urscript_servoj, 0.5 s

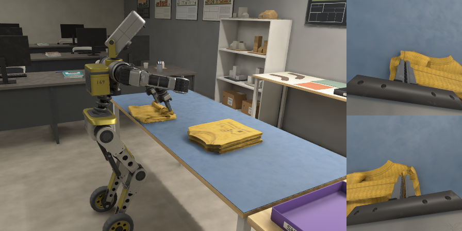R joints 82 40 -100 133 -130 86 97, 371 -111 69, 42 0 -91, 0 -100 0, 8. L joints 69 40 -88 130 -134 91 89, 385 110 61, 43 -1 -90, 0 -100 1, 3. Torso joints 378. Base. Camera -478 -1728 646, 45 83 -32, 88 -47 3
servoj([1.4348, 0.6912, -1.7439, 2.3271, -2.2635, 1.5061, 1.6946]) # right
rq_move(237) # right
servoj([1.2121, 0.7032, -1.5315, 2.2754, -2.3452, 1.5874, 1.5508]) # left
rq_move(248) # left
set_torso([0.378])
set_base([0.000, 0.000, 0.0000])

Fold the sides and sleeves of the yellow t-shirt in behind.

servoj([1.3831, 0.6853, -1.7815, 2.3052, -2.3390, 1.4822, 1.7049]) # right
rq_move(238) # right
servoj([1.1696, 0.7013, -1.5659, 2.2655, -2.4094, 1.5637, 1.5625]) # left
rq_move(254) # left
